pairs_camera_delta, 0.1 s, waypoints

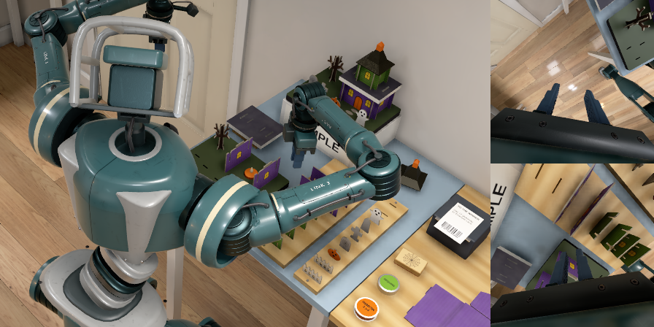R 129 -9 1733, -9 70 71, 14 71 -69, 16. L -229 -294 1845, -9 71 70, -1 70 -71, 48. Base. Camera 1320, 9 -70 -71

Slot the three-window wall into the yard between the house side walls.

R: position x=+33 y=+8 z=+4 rotation rx=-1.5 ry=+11.9 rz=+12.1 | L: position x=+0 y=+0 z=+1 rotation rx=+0.3 ry=+0.3 rz=+0.2 | base forward=+0 left=+1 turn_left=-0.1
